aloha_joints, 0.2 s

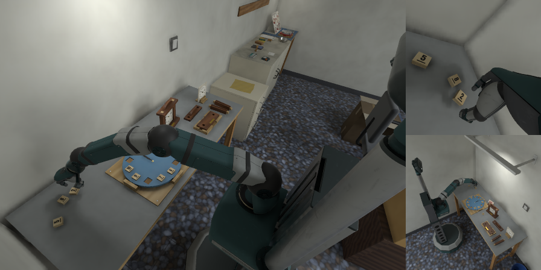R joints -24 67 56 20 -12, 750 309 58, 6 -12 -99, 83 55 -1, 34, tips 15 13 125, 15 81 126, 6 44 74. Torso joints 650. Base. Camera 70 435 847, 34 -65 -68, -84 -54 9
[-0.411, 1.170, 0.980, 0.348, -0.217, 0.35, 0.015, 0.013, 0.125, 0.015, 0.081, 0.126, 0.006, 0.044, 0.074, 0.650, 0.000, 0.000, 0.000]

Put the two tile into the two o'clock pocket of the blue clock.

[-0.418, 1.216, 0.935, 0.331, -0.219, 0.35, 0.015, 0.014, 0.125, 0.015, 0.081, 0.126, 0.006, 0.044, 0.074, 0.650, 0.000, 0.000, 0.000]
